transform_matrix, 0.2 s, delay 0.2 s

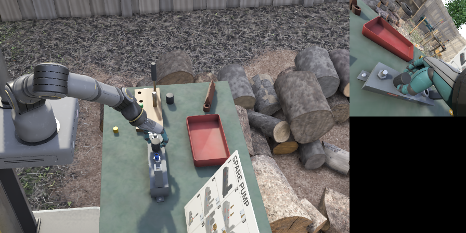R 455 -17 83, 0 0 -100, 95 -32 0, 33, tips 13 16 104, 20 62 106, 5 62 105. Base. Camera 453 -1074 1194, 5 73 -68, 100 -8 -1
matrix: 0.321 0.947 -0.004 0.455 0.947 -0.321 0.003 -0.017 0.001 -0.005 -1.000 0.083; gripper: 0.033; thumb: 0.013 0.016 0.104; index: 0.020 0.062 0.106; middle: 0.005 0.062 0.105
base: 0.000 0.000 0.000

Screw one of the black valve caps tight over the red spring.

matrix: 0.308 0.951 -0.007 0.456 0.951 -0.308 0.006 -0.017 0.004 -0.008 -1.000 0.084; gripper: 0.026; thumb: 0.013 0.021 0.104; index: 0.020 0.056 0.106; middle: 0.005 0.057 0.105
